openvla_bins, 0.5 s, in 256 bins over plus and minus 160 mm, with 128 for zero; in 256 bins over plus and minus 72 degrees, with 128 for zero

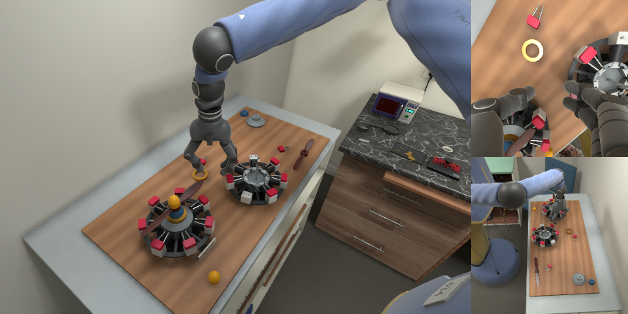R -71 29 788, -3 75 66, 100 1 3, 48, tips 0 -36 176, 15 34 178, -15 35 178. Base. Camera 672, 4 -75 -66

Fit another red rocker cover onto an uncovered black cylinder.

96 82 196 127 150 148 80 128 128 128 128 128 128 128 128 128 128 128 128
